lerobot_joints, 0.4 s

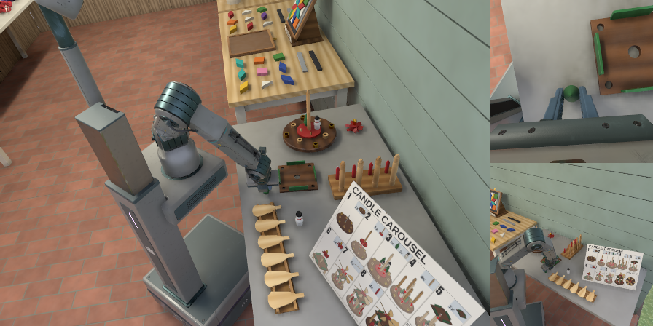R joints 118 42 41 134 -9 25 -109, 187 -294 34, 35 25 -90, 58 -82 0, 24. Torso joints 483. Base. Camera -507 -926 1027, 51 53 -67, 62 -78 -14
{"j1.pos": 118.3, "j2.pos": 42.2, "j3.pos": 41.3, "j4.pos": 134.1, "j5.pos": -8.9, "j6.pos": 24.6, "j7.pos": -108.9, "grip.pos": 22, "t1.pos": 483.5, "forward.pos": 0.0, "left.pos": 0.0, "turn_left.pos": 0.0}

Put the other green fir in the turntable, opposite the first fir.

{"j1.pos": 117.9, "j2.pos": 37.7, "j3.pos": 46.0, "j4.pos": 134.2, "j5.pos": -4.3, "j6.pos": 26.7, "j7.pos": -105.3, "grip.pos": 1, "t1.pos": 483.5, "forward.pos": 0.0, "left.pos": 0.0, "turn_left.pos": 0.0}
